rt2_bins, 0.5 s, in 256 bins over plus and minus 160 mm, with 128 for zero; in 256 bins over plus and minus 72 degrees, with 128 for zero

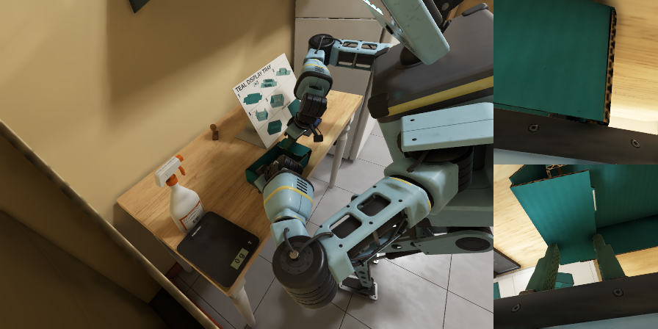R 437 -5 82, 37 -11 -92, 34 94 2, 42. L 511 190 26, 63 -22 -74, 32 95 0, 9. Base. Camera 247 677 658, 37 -62 -69, -90 -41 -12

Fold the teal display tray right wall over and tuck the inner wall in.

0 123 115 127 127 132 128 89 128 128 128 128 128 128 242 128 128 128
